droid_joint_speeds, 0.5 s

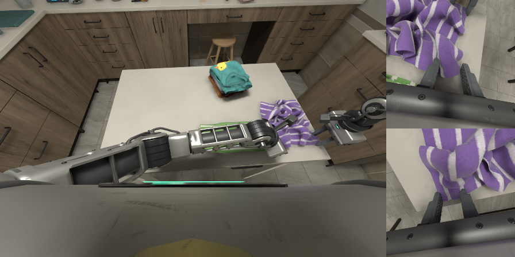R joints 94 90 -127 97 -95 57 -84, 310 -500 854, 0 0 -100, 100 6 0, 32. L joints 36 -20 -82 65 -145 43 1, 284 -336 860, 8 -74 -67, -99 -16 5, 39. Torso joints 478. Base. Head 0 62. Camera 104 0 1332, 47 0 -88, 0 -100 0

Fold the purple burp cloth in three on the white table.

[-0.01, -0.04, 0.01, -0.03, 0.02, -0.01, 0.00, 0.84, 0.01, -0.01, 0.00, -0.01, 0.03, -0.01, -0.03, 0.81, 0.000, 0.000, 0.000, 0.000, 0.00, 0.00]
